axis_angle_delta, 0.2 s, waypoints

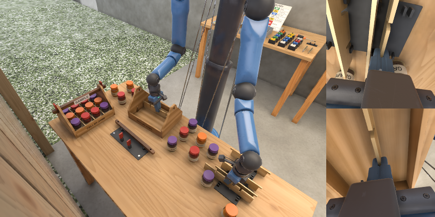R 354 -110 876, -2 17 -98, -99 -11 0, 4. L 462 468 873, 0 -18 -98, 100 1 0, 4. Base. Camera 996 540 1759, -53 -50 -69, -69 72 1

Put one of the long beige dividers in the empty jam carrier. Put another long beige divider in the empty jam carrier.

right position: 0.0 0.0 0.0; rotation: -0.37 0.00 -0.93 0.3; gripper: 1.8
left position: 0.0 0.0 -0.1; gripper: 0.0
base: 0.0 0.0 0.0
